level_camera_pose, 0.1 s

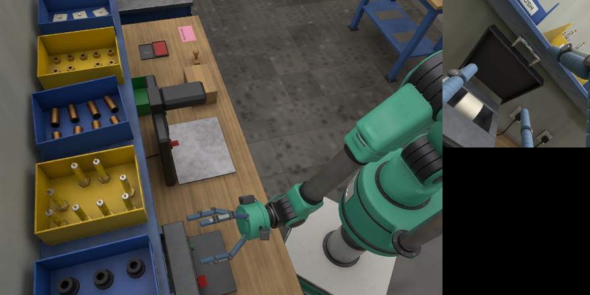R -24 876 295, -93 -17 -32, 17 -98 5, 128. Camera 1234, 4 84 55, 100 -5 0
R494719324407483468517402505128

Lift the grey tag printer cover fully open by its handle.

R502720326406498467502400501128
